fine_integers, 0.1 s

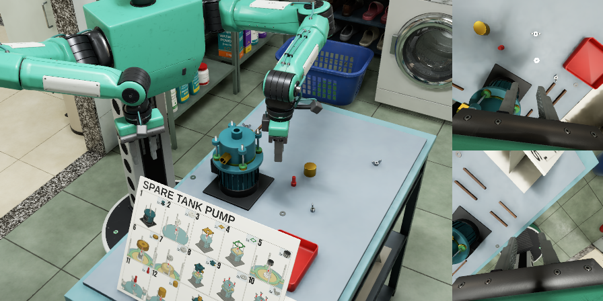R 520 -264 259, -1 -1 -100, -17 -98 1, 38. L 667 57 212, -1 0 -100, 73 -69 -1, 33. Base. Camera 1564 -676 1123, -67 42 -61, 56 83 -4
52003,-26407,25856,31200,-2739,-166,3773,66667,5670,21156,-28786,-12397,90,3251,0,0,0

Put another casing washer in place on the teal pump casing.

51949,-26407,25918,31209,-2740,-162,3773,69077,5399,15260,-28819,-12407,-54,3251,-3,2,-3
